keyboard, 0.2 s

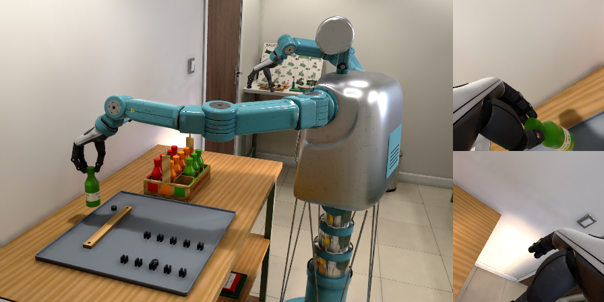R 166 340 1826, 0 100 0, -83 0 55, 96, tips 15 -12 123, 21 106 124, 4 106 125. L -385 469 1127, 0 100 0, 100 0 -9, 17, tips 16 -30 124, 21 -62 125, 4 -62 126. Base. Camera 664, 1 33 94, 100 -4 0

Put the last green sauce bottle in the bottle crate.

L> d25 r31 w21 e6 x15 thumb 0 -2 0 index 0 1 0 middle 0 1 0
